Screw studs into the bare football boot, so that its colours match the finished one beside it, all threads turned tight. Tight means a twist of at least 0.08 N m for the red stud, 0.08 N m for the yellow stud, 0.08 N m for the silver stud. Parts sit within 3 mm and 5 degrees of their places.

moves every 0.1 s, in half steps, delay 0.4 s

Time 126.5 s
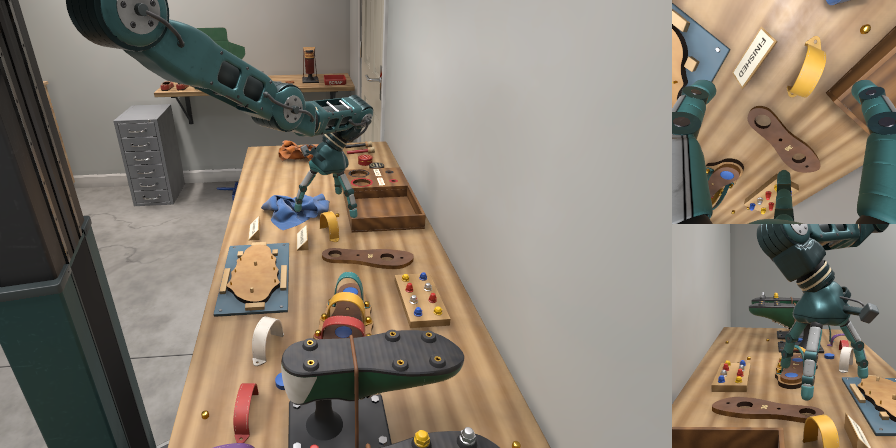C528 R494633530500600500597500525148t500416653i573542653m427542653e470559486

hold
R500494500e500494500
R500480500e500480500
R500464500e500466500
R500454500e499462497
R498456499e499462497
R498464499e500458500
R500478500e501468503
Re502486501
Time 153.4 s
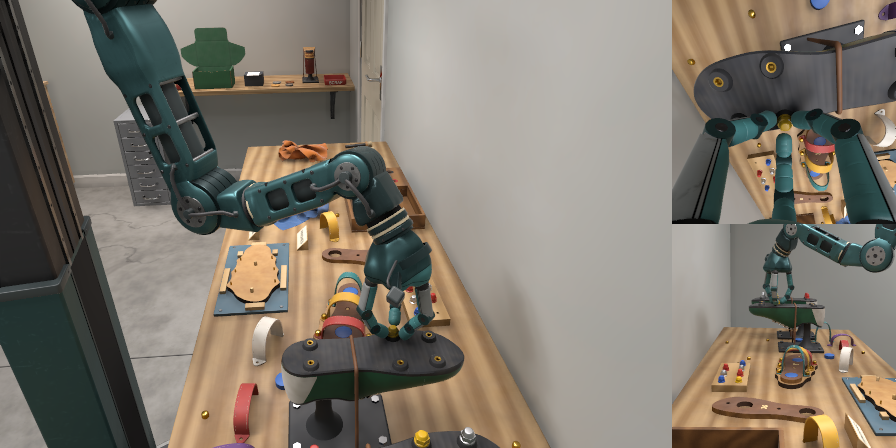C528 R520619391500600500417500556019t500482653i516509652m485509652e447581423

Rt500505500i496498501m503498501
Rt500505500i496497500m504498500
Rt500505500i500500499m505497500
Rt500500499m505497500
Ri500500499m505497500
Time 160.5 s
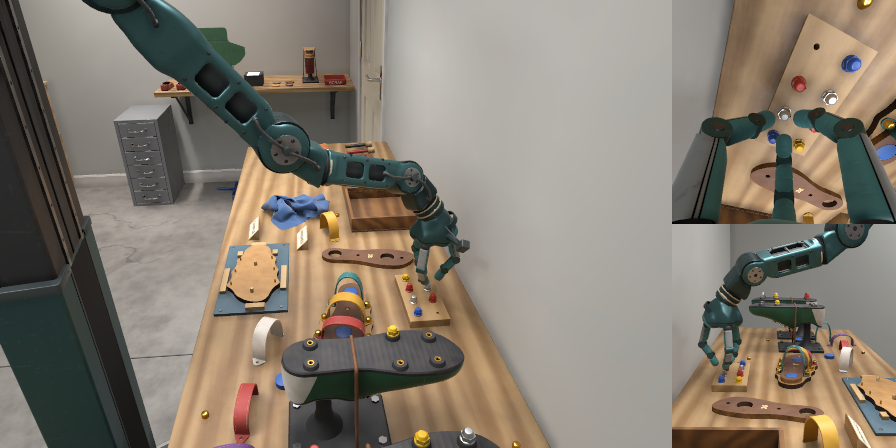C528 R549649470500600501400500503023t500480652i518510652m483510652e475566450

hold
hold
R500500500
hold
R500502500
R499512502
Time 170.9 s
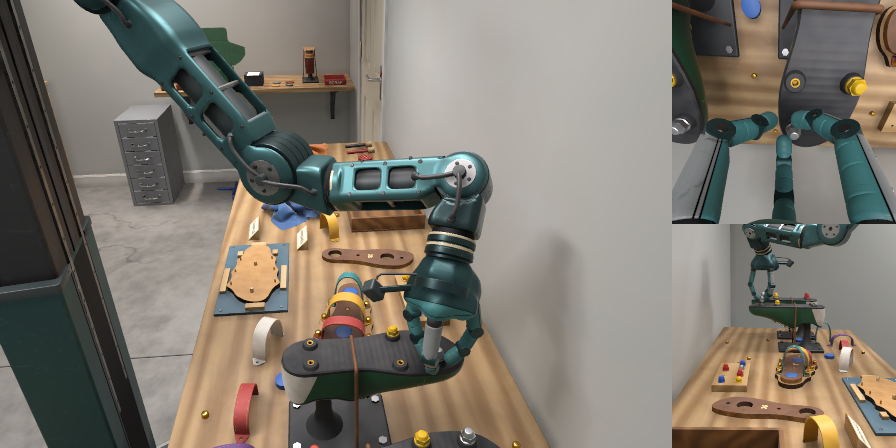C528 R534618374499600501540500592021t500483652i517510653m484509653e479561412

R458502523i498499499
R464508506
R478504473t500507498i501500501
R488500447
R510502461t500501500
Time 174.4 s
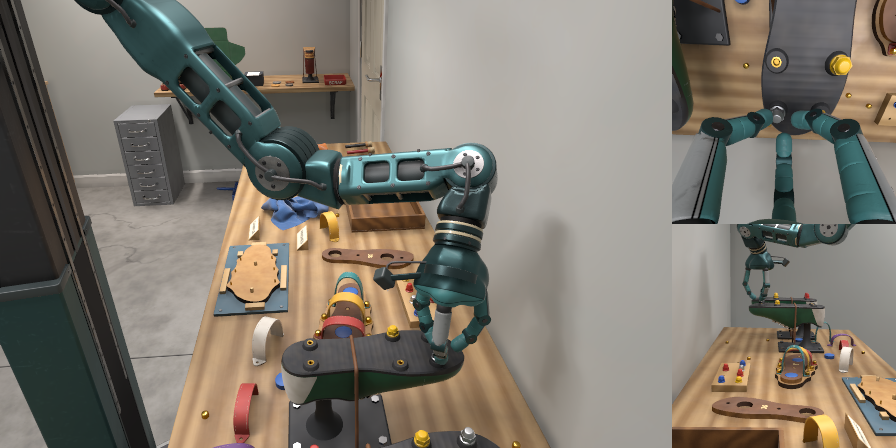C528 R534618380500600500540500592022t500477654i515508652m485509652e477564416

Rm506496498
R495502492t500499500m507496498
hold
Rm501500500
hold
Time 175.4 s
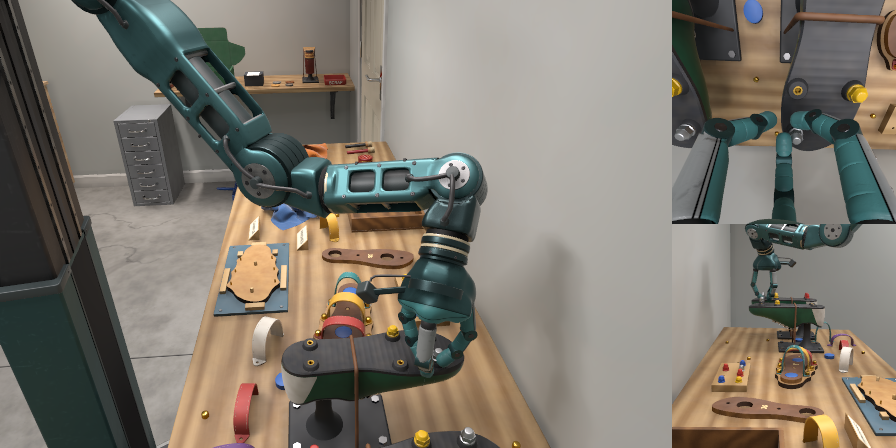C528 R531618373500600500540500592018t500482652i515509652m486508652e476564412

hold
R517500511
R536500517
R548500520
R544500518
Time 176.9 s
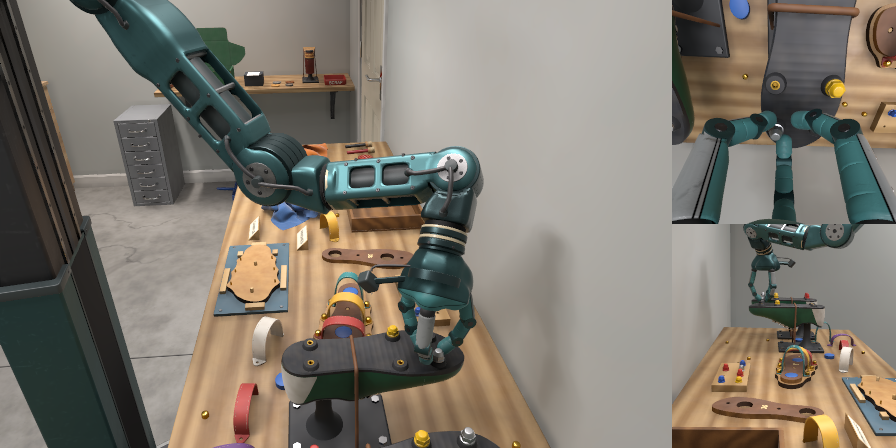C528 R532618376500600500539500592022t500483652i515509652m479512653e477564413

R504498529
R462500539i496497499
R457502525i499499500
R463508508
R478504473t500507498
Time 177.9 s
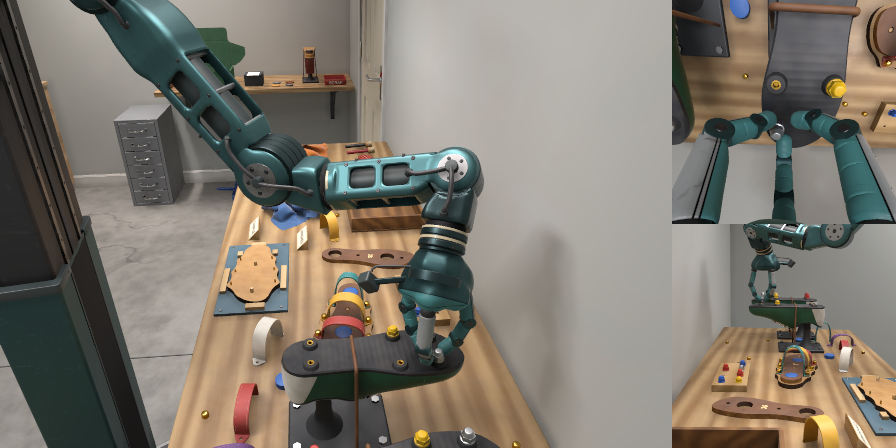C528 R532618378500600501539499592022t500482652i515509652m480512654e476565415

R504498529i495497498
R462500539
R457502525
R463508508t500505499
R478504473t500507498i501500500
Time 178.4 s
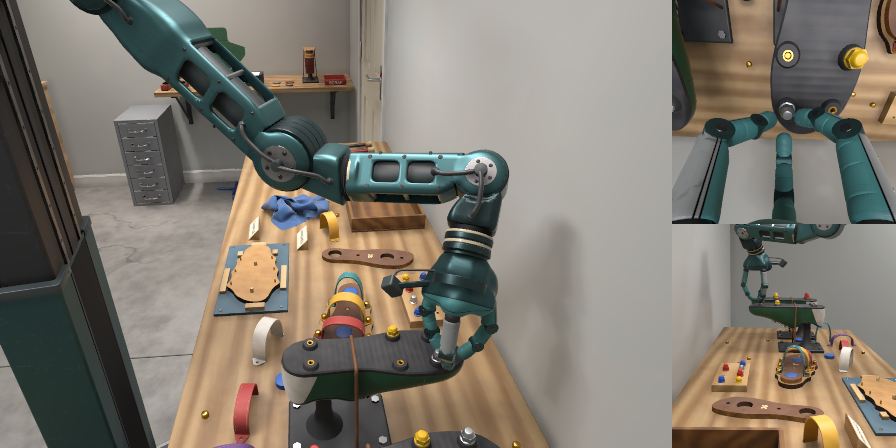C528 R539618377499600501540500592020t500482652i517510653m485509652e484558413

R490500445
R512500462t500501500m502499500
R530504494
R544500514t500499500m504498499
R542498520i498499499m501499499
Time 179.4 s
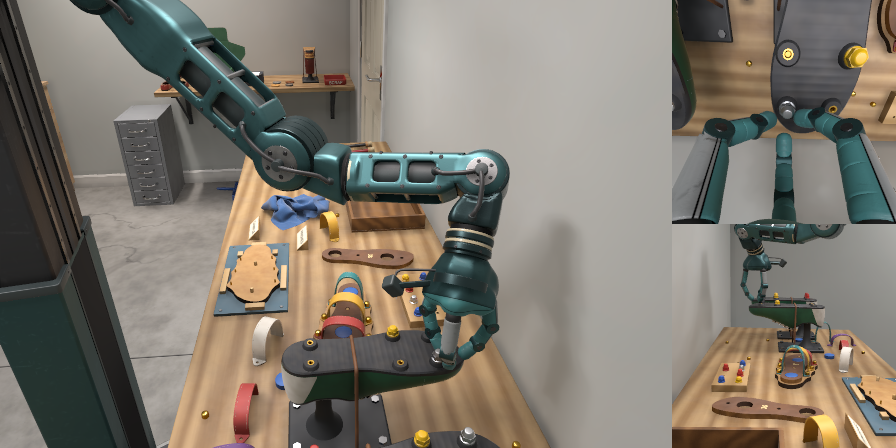C528 R538618379499600500540500592020t500482652i517510653m485509652e483559414

R513504481500494500500
R516502485500464500500
R509502493500430500500
R501502498500414500500
R497500501501410498500
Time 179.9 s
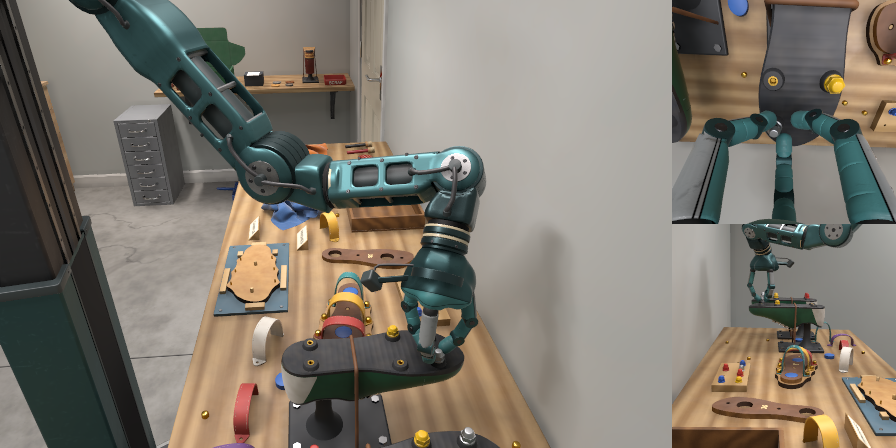C528 R533618379500600500539500592019t500482652i515509652m484509652e477564415

R497498501501410498500
R497500501500412500500
R500500500500412500500
R501500498498418499500
R499500497498448499500
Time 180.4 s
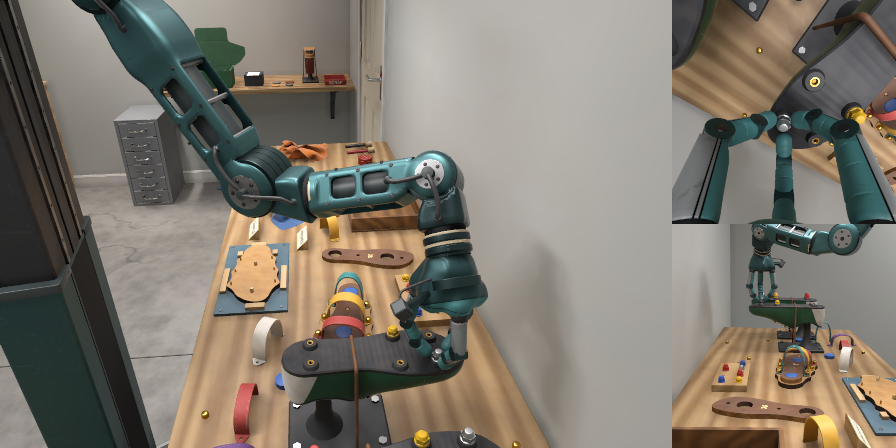C528 R535619378499600501472499596019t500482653i515509652m484509652e470570416

hold
hold
hold
hold
hold
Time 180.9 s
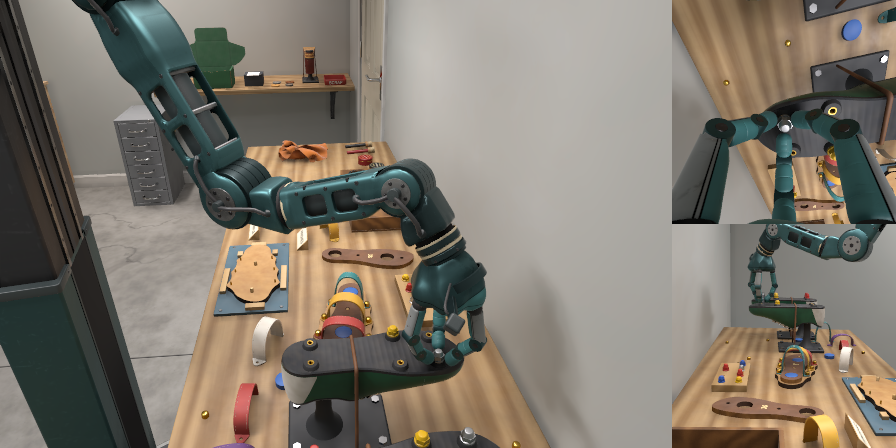C528 R535619378499600499420500560019t500482652i516509653m484509652e462574415

R499500497
hold
R499500497
hold
hold
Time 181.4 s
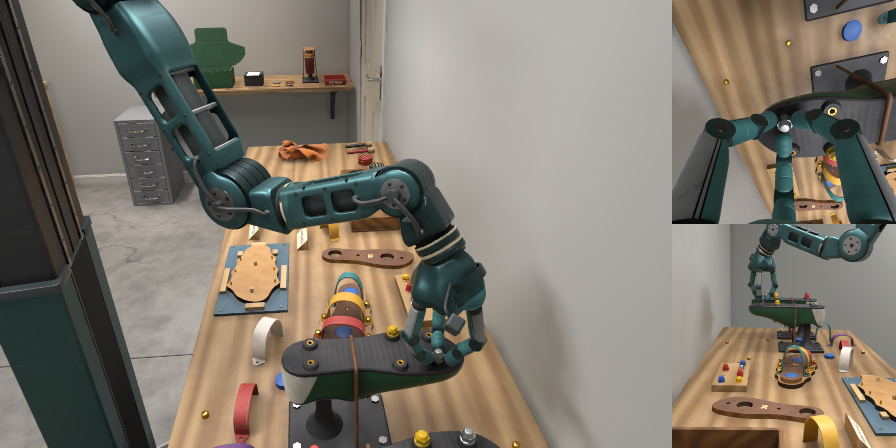C528 R535619378499600500420500560019t500482652i516509653m484509652e462574415

hold
Rt500505500i495497500m504498500
hold
Rt500505500i495497500m504498500
Rt500499500i499500499m504498500
Rt500504498i494497497m504497498
Rt500510495i487492492m511494493
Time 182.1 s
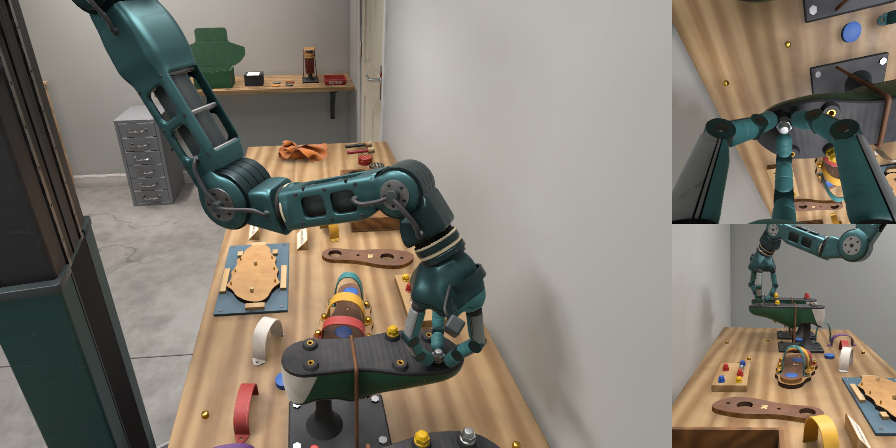C528 R534619377499600500420500560015t500485652i514508653m486508652e462574415

Rt500512494i485491491m513493492
hold
Ri486492492
hold
R500500500500514500500
R499500502500538500500
R499500502500556500500
R499500502500562500500
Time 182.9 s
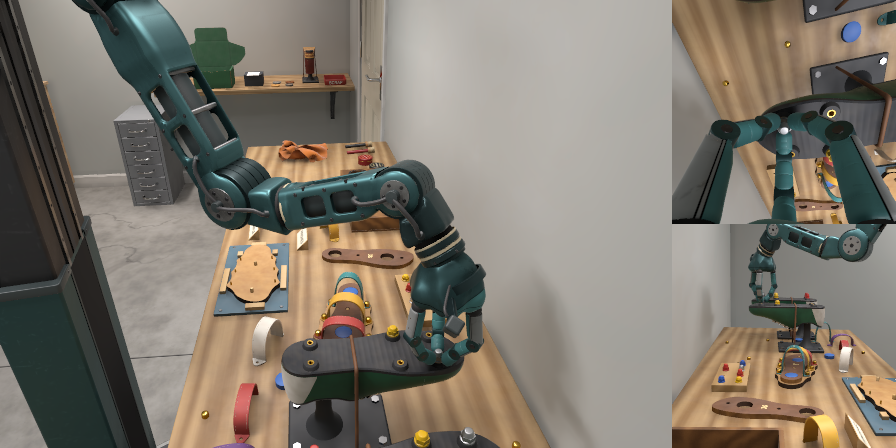C528 R534619377499600500420500560010t500487652i512507652m489507652e462574415

R499500502500564500500t500512494i485491491m513492492
R499500502500564500500t500513493i483490489m515491490
R500500500500550500500t500515492i481489488m517490489
R502498501500524500500i482489488
R499498502500508500500i482489488
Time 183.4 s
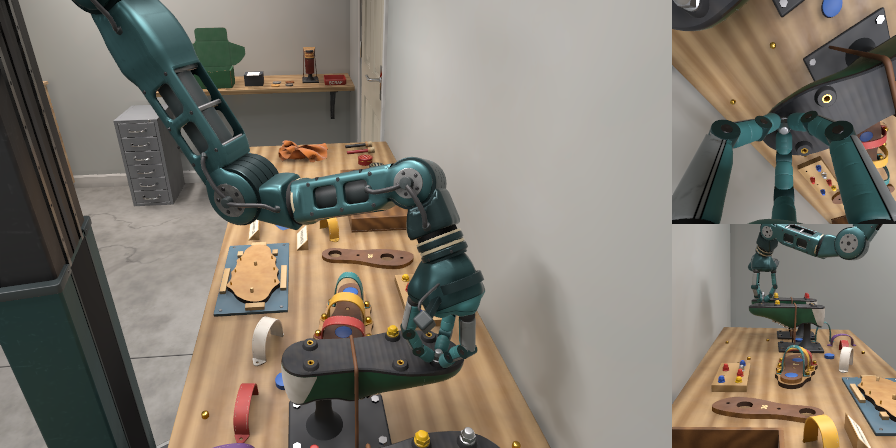C528 R534619377500600500457500590010t500487652i511507652m489507652e466572416

Ri482489488
hold
R500500500500516500500
R499500502500544500500
R499498502500564500500
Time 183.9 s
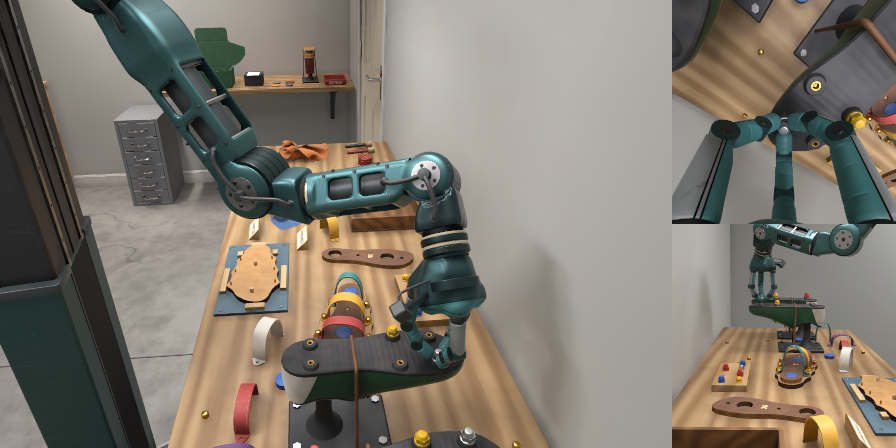C528 R534619377500600500479500598009t500487652i511507652m489506652e469570416

R500500500500572500500
R500500500500556500500
R500500500499526502500i482488488m516490489
Rt500512494i488491493m511493493
R500498500502502501500i488491493m511493493
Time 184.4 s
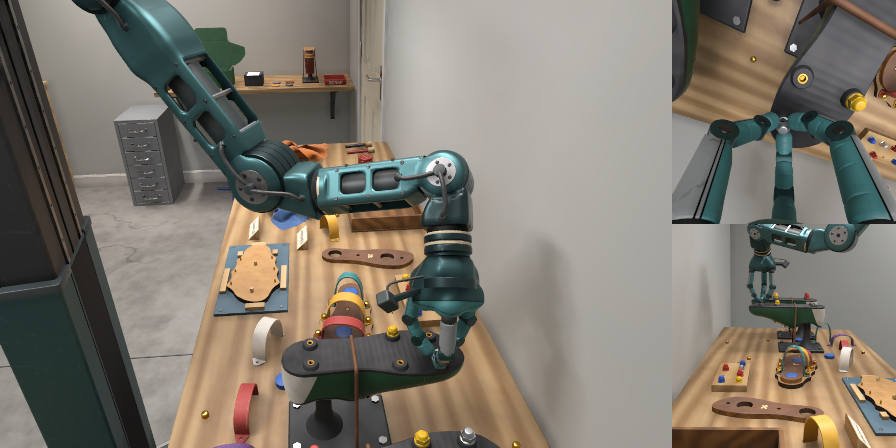C528 R534619377500600500512500599011t500485653i512507652m489507652e473567416

Ri488491493m511492493
R500500500i488491493m512492493
R500498500t500506497i494495497m506496497
Rt500499500i499500500m500500501
R500490500i501500500m499500500
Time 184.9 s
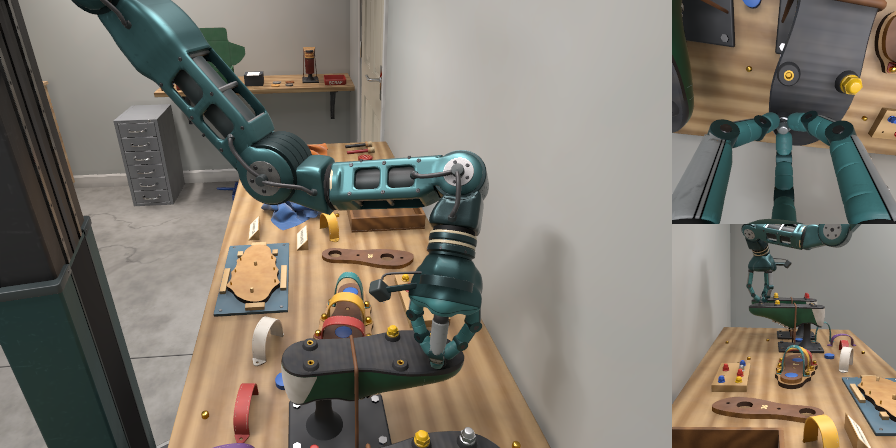C528 R534619377499600501531500595011t500486652i511507652m488507652e477564414

R500478500500498500500t500499500i501501500m499501500
R501468515500492500500t500498500i502501499m499501499
R502468541500484500500t500496500i504502500m497502500
R504476570500478500500i504502500m497502500
R506488589500472500500
R505496602500470500500
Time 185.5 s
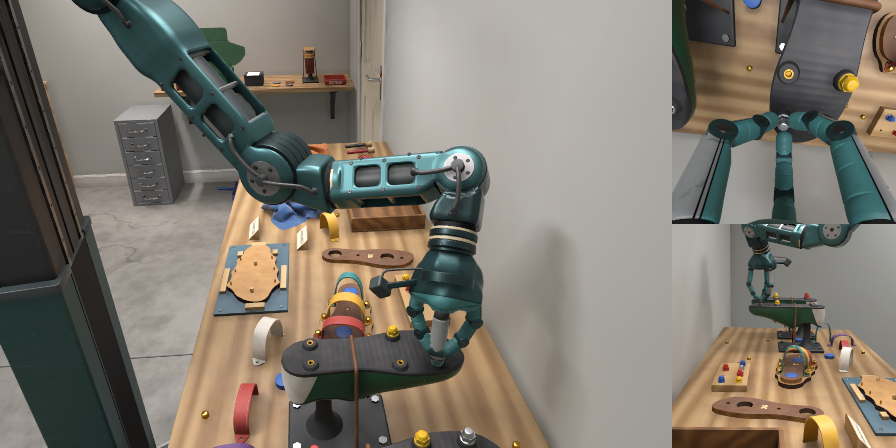C528 R534617377500600501530500595013t500484653i512507653m487507652e477564414

R507500605500470500500
R507504605500470500500
R507510603502470501500
R509520599502470501500m499500500
R508534594500470500500
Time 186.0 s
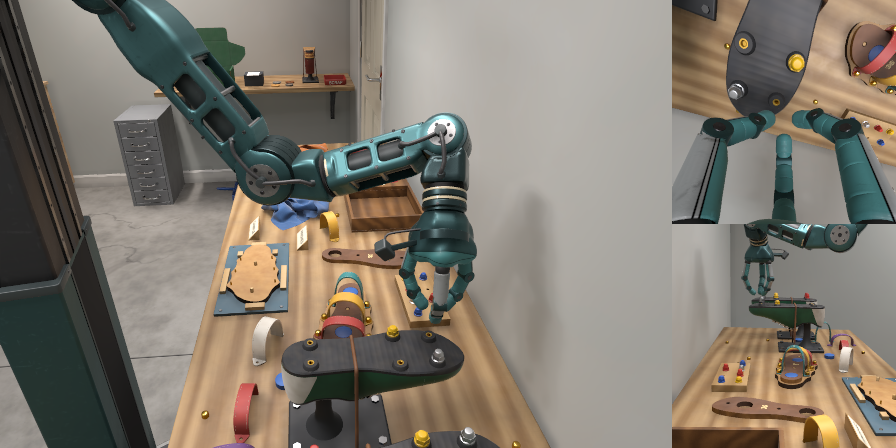C528 R536611399500600500506500600022t500480653i517510652m484509652e473569426

R505550591500468500500
R505560585503468499500
R505564580503470499500
R505566579500470500500
R505566579500470500500
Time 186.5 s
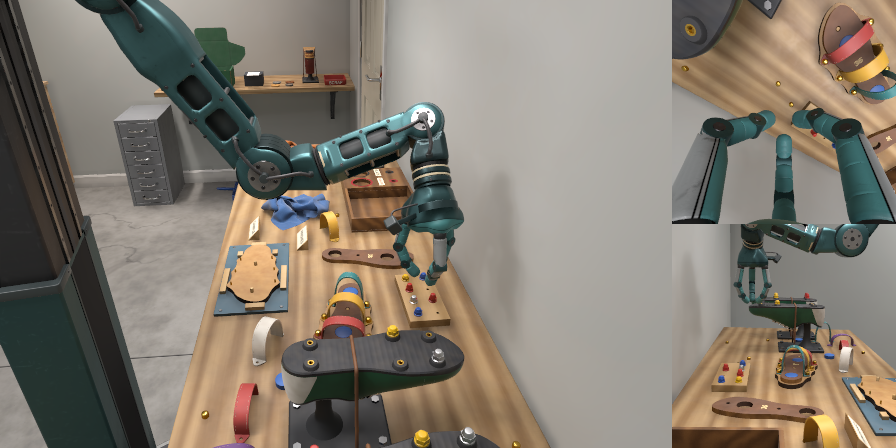C528 R537617426499600499478500597022t500480653i517510652m483510652e469572438

R505566579503470499500
R505564568503476499500
R505560551501484498500
R504550531501490498500
R502538513
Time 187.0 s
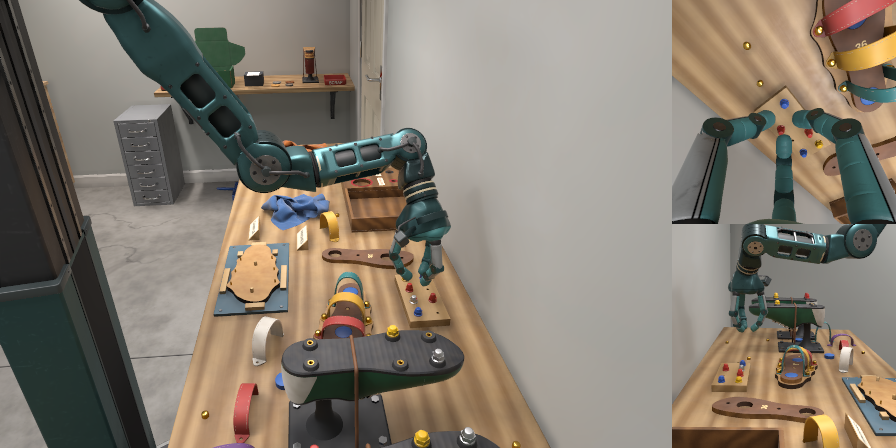C528 R538633446499600499453500588023t500480653i517510652m483510652e467572444

R500524500
R501510498
hold
hold
R500512500
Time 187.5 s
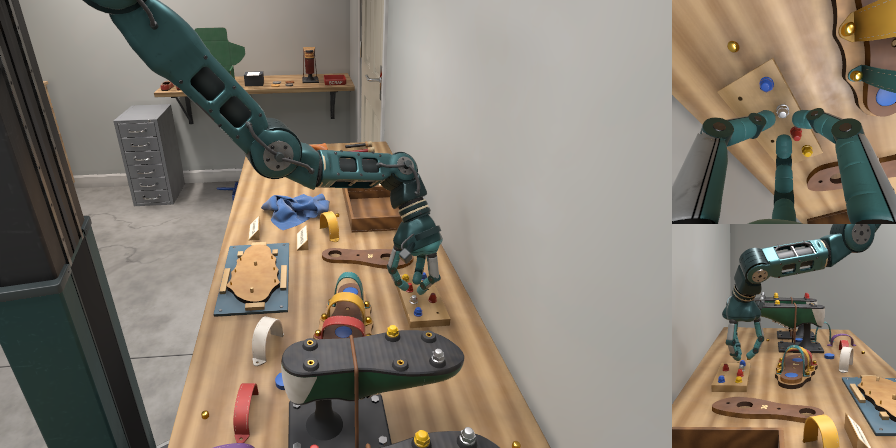C528 R539649458499600500441500581023t500480653i517510652m483510652e472568450

R502524501
R502526501
R502520501
R500514500
R500508500
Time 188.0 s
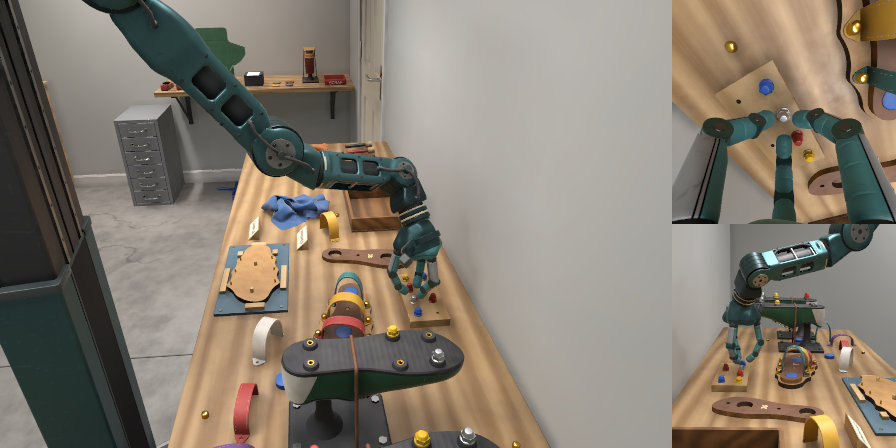C528 R539651458500600500441500581023t500480653i517510652m483510652e472567450

hold
R500502500
hold
hold
Rt500503500i498499500m502499500
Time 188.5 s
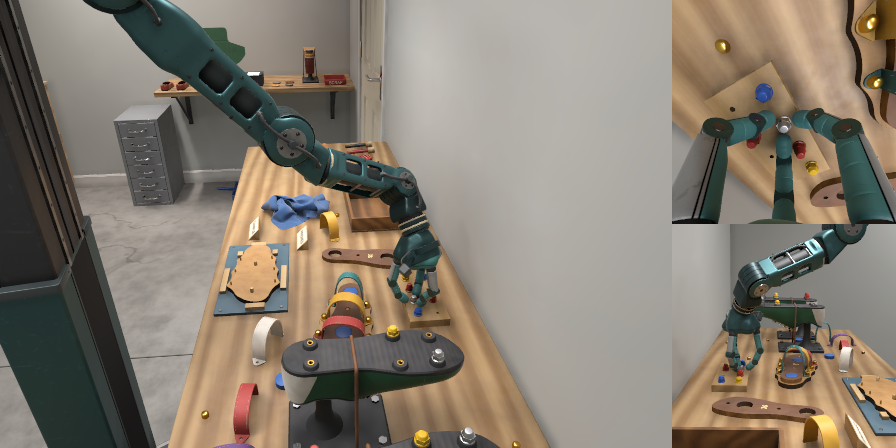C528 R539656458500600500441500581022t500480653i517510652m483510652e477563452

Rt500505500i496498500m504498500
Rt500505500
Rt500505500i496497500m504498500
Rt500505500i496497500m504498500
Rt500503500i498499500m504498500
Rt500502498i496498498m503498498
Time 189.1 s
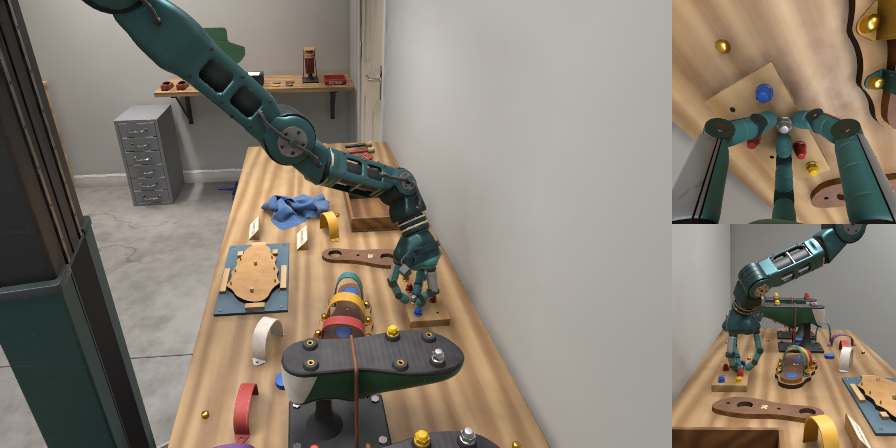C528 R540656458500600500441500581017t500484652i515508652m485509652e477563452

Rt500506496i492495495m507496495
Rt500507496i491495495m508495495
hold
R500500500
hold
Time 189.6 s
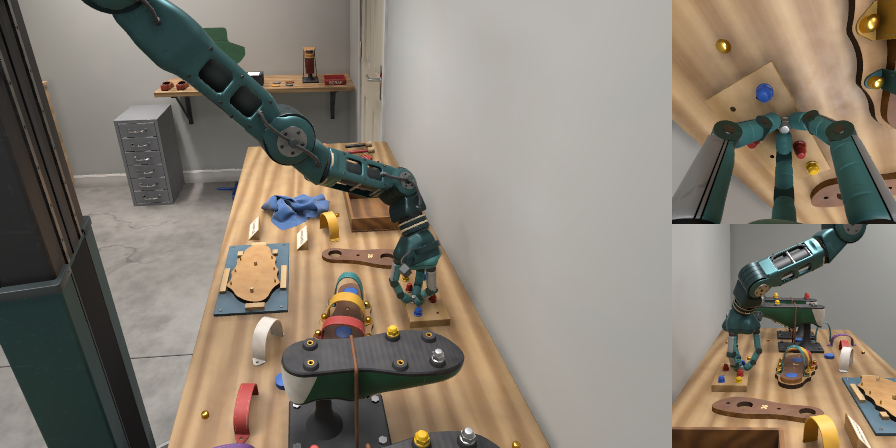C528 R540656458500600500441500581012t500487653i512507653m487507653e477563452

hold
R500488500
R501470498
R499450496
R498434487
R495426462500502500500
R493426438
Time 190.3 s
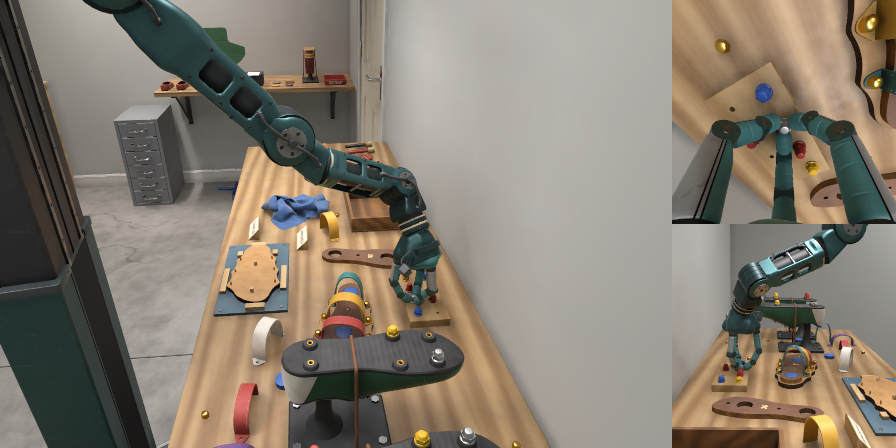C528 R540655458500600500441500581010t500487652i512507652m488507652e476564452

R492428423
R492430416
R492432416
R492432416
R492434416
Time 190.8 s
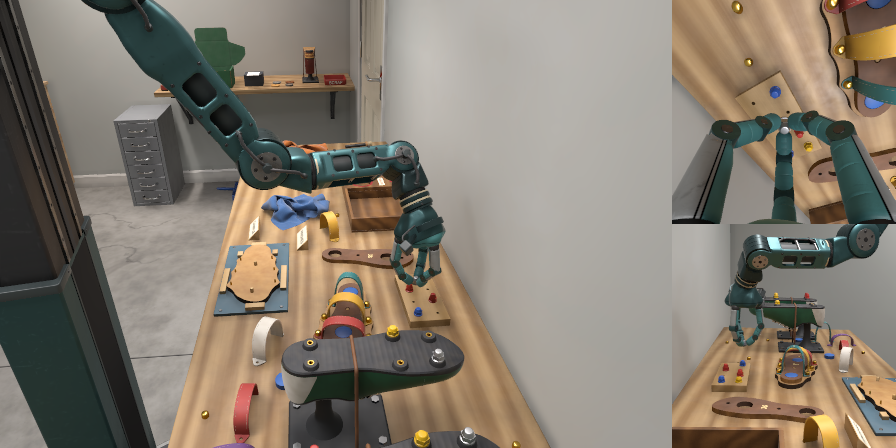C528 R539638451500600500442500581010t500487652i512507652m488507652e466572445

R492436416498502499500
R490448409
R489464400499502502500
R489480396
R490492398
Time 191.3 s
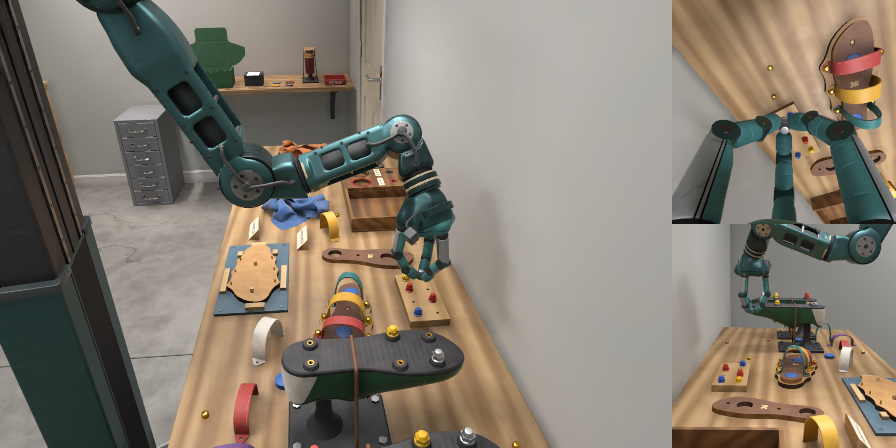C528 R536617426500600500442500581010t500487652i512507652m488507652e462575434

R490500409
R493506425
R494512451
R496518475
hold
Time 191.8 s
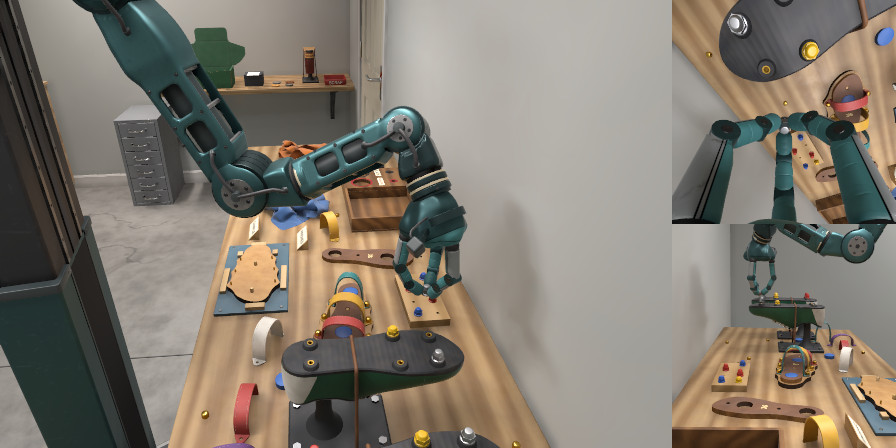C528 R534610399500600500443499582010t500487652i512507652m488507652e463575424

R500504500
hold
hold
R502510501
R504518501501502498500
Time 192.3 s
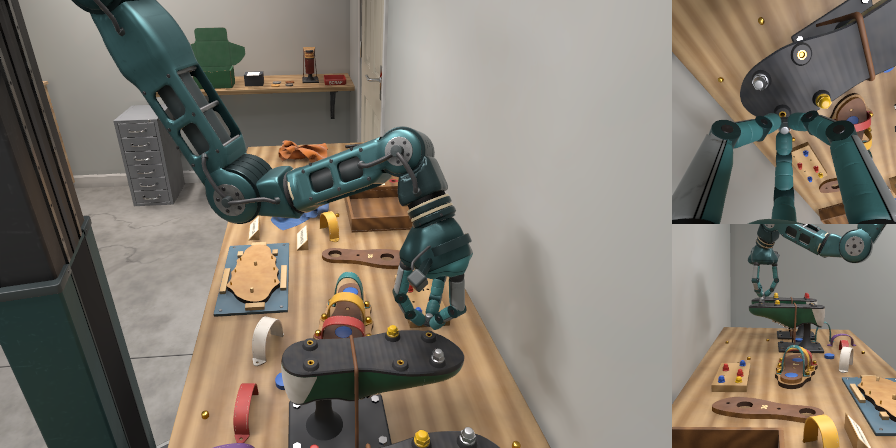C528 R533613389499600500443500582010t500487652i512507652m488507652e462575421

R504520501
R502516501
R500514500
R500510500498506499500
R500504500500542500500
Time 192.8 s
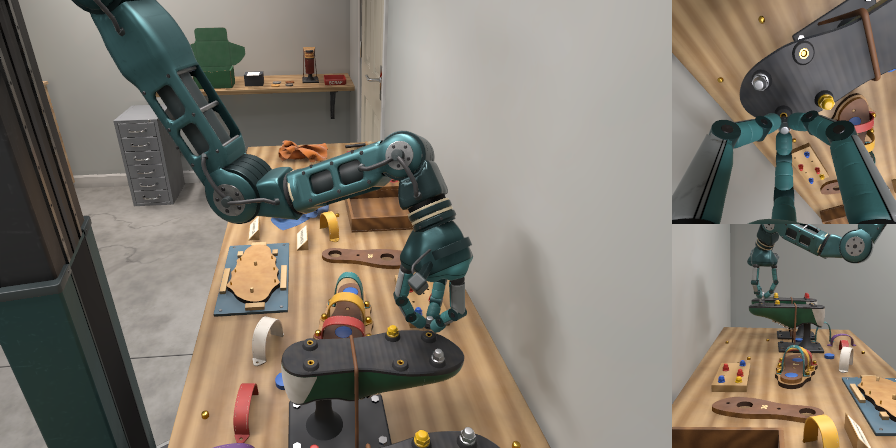C528 R533616390500600500443500582010t500487652i512507652m488507652e462575421

R499504502500580500500
R501504503500596500500
R501502503500600500500
R501502503499602502500
R502502501501594503500
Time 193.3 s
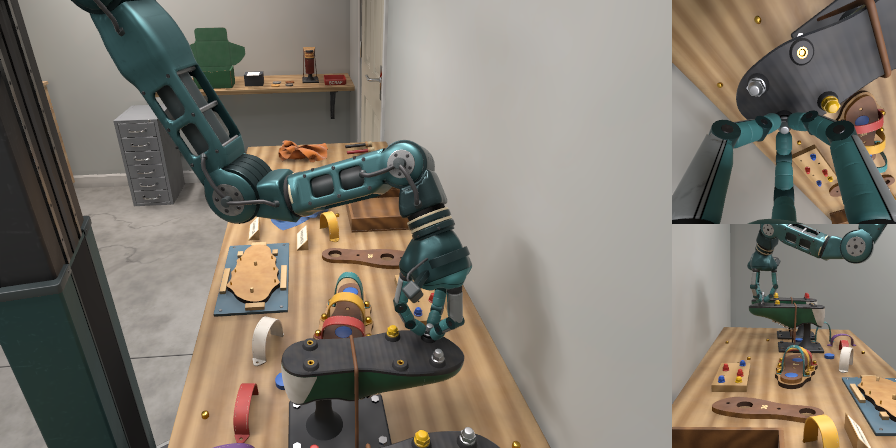C528 R533618390501600500455500589010t500487652i512507652m488507652e463574422

R502496501501558503500
R502492501500522500500
R502494501500504500500
Rt500506497i492495495m505496497
R499498502t500504498i493495496m502498498
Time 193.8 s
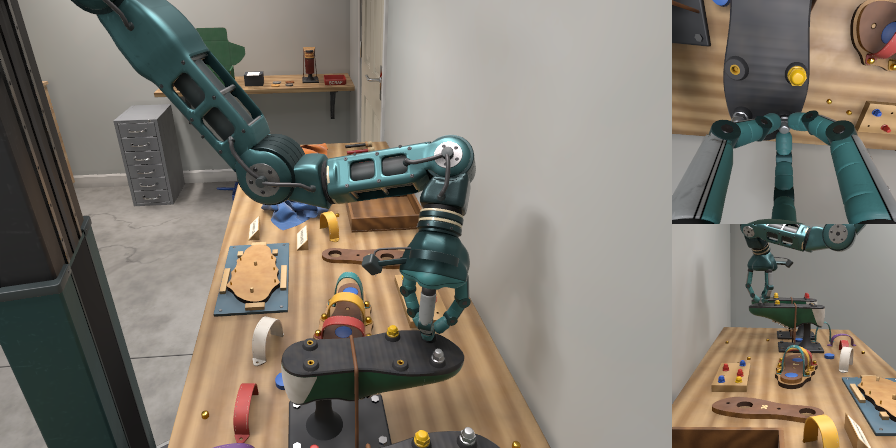C528 R533618390501600499542500591010t500487652i512507652m488507652e476566420

Ri495496497m502498499
hold
Rt500502499i497498498m502498499
Rt500501500i499499500m501499500
Rt500499500i501500500m499500500
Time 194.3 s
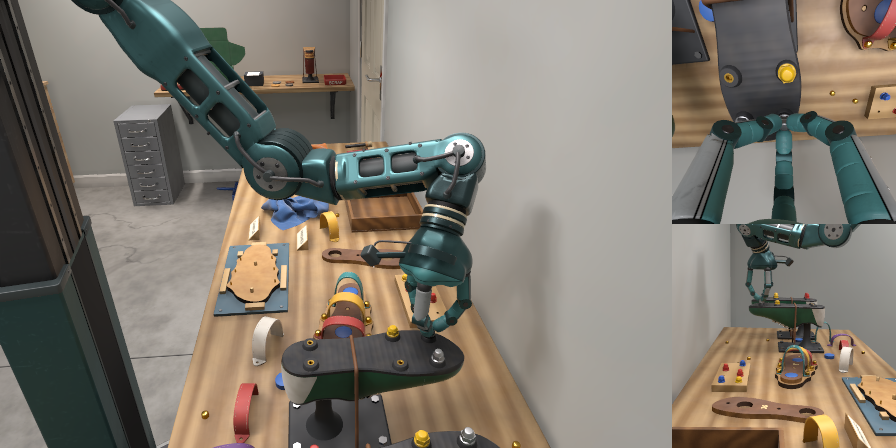C528 R533617390500600499551500586006t500488651i510506651m490506651e478564420

Rt500499500i501501500m499501500
Rt500498500i502501500m498501500
Rt500498500i502501500m498501500
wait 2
R500500500500498500500t500498500i501501500m499501500
R500500500500482500500i502501501m498501501
R500500500500466500500t500498501i502501501m498501501
R500500500500460500500i502501501m498501501
R500500500500462500500t500499500
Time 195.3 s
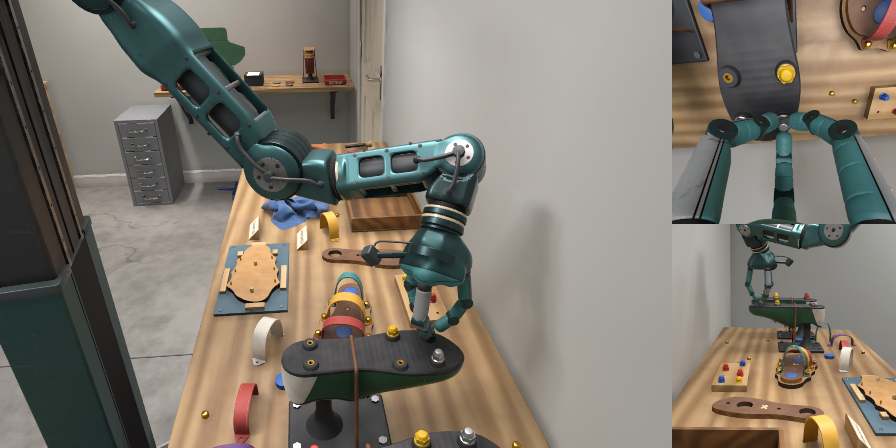C528 R533617390500600500550500586013t500485652i513507651m487507651e478564420

R500498500500476500500
hold
hold
hold
R520504503
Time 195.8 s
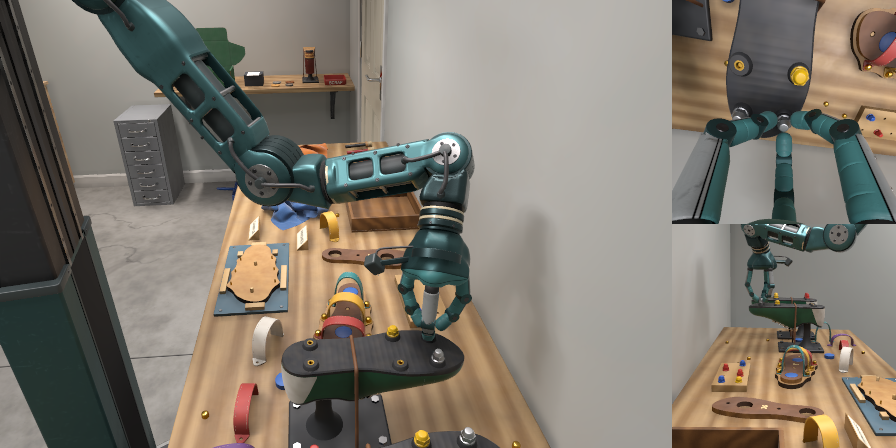C528 R533617390500600500525500597018t500483653i515509652m485508652e474568421

R531506507
R503504516
R462502522
R458502515
R470506502t500504499
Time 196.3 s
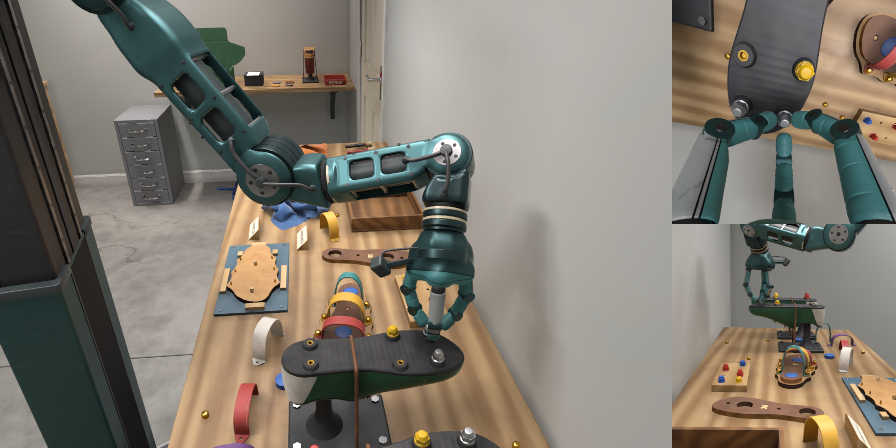C528 R537618391500600500522500598019t500482652i516509653m485509652e476566421

R490500469t500505499
R502500443
R518502462
R530504500500500500500t500499500
R540500523m503498499
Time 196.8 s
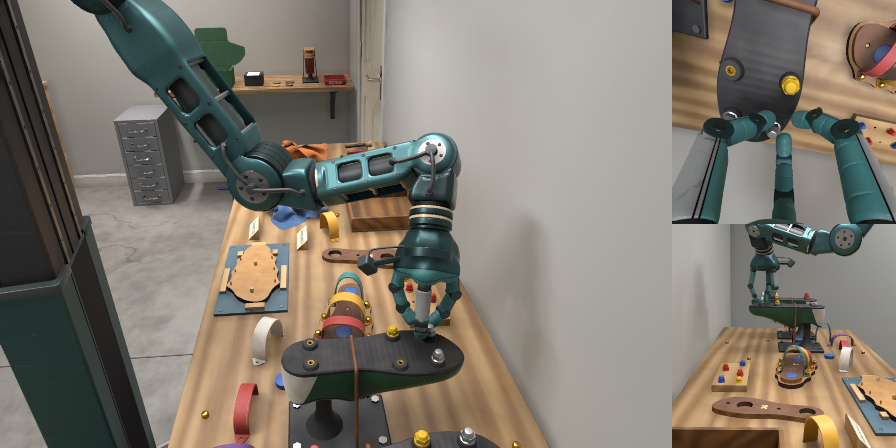C528 R530618391500600500521500598021t500482652i516509653m482510653e471570422

R538496529
R503498533i493496498m500500499
R459502530i493496497m499500500
R455502513i498499499
R464506500t500506499
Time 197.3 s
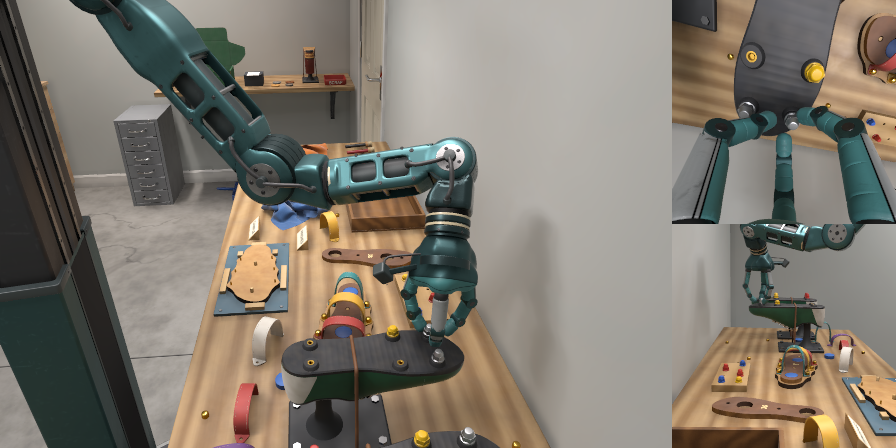C528 R536618389500600500521500598024t500482652i522512655m485509652e476566420

R487500465t500508498
R499498444
R517500464t500500499m503498499
R533504502t500499500m508496497
R543500522
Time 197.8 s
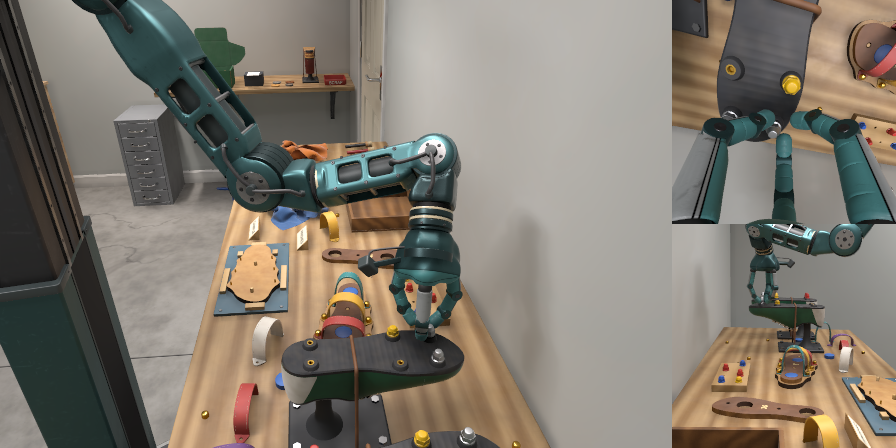C528 R530618390501600500521500598021t500482653i515509652m481511653e470570422

R538496529i498499500m501499500
R501498532i493496498
R459502530i493496497
R454502515i498499499
R464506500
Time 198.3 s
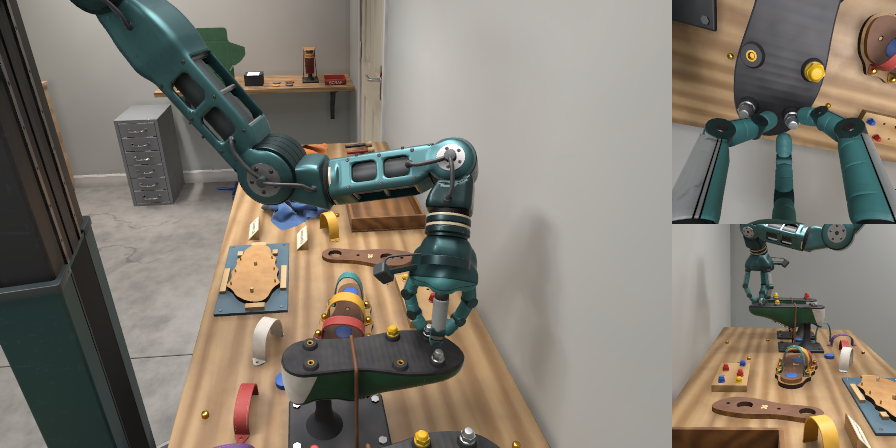C528 R537618389500600500521500598023t500482652i522513655m485509652e476566420

R486502467t500507498
R502500443
R517500464t500500499
R532502501t500499500i501501500m507496497
R541500521
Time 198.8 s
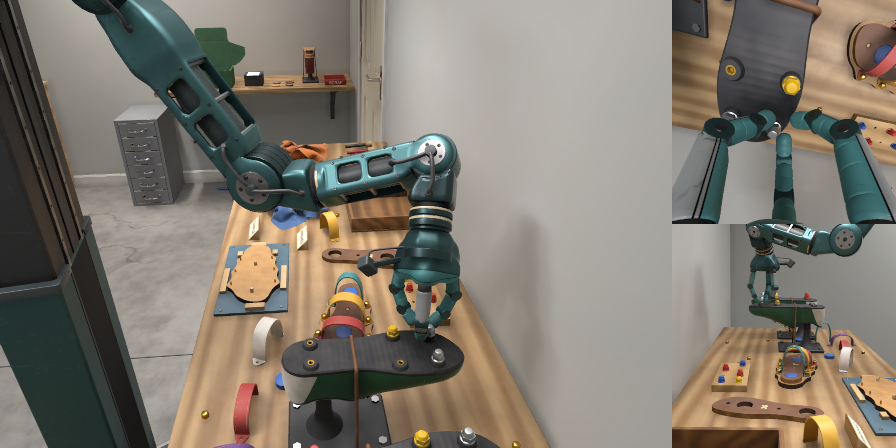C528 R530618391501600500521500598021t500482653i515508652m482510654e470570422

R539498527m501499500
R501498532i493496498
R459500530i493496498m499500500
R454502515i498499499
R466506500
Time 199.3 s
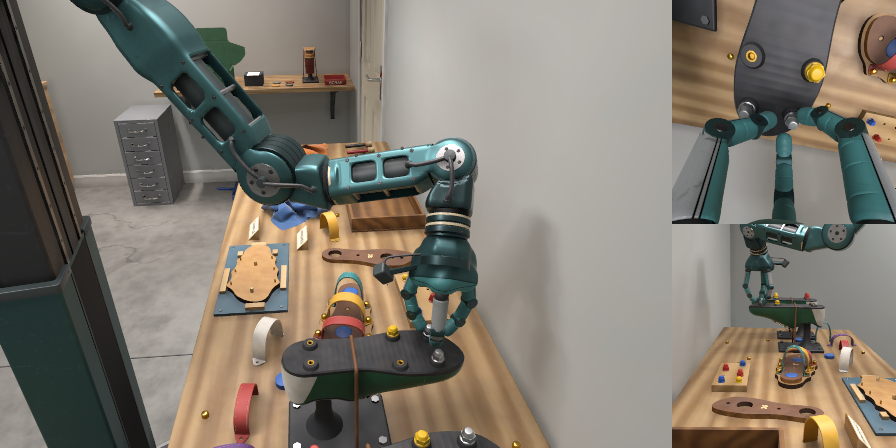C528 R537618390500600500521500598023t500482652i521512654m485509652e477565421

R489500466t500507498i501500500
R502500443t500503499
R517502464t500501500
R531502503t500499500m507496498
R540500523
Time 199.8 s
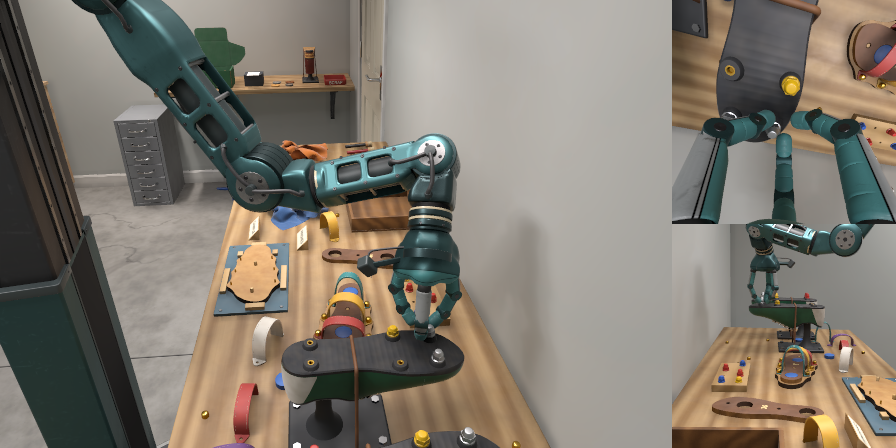C528 R530618391501600500521500598020t500481653i515509652m484509652e470571423

R539498527m501499500
R502498530i494496498
R459500530i493496498
R454502515i498499500
R466506500
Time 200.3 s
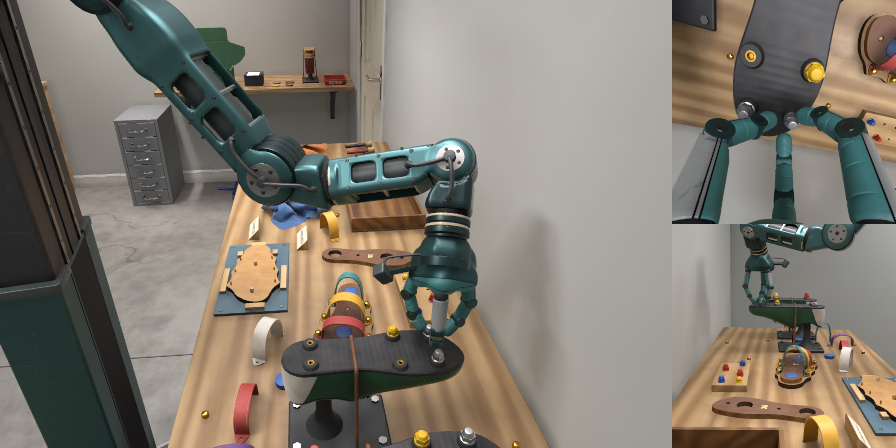C528 R537618390500600500521500598023t500482652i521512654m485509652e477565421

R489500471t500507498
R500500449
R504500455t500501500
Rt500499500m507496497
Rm506496497
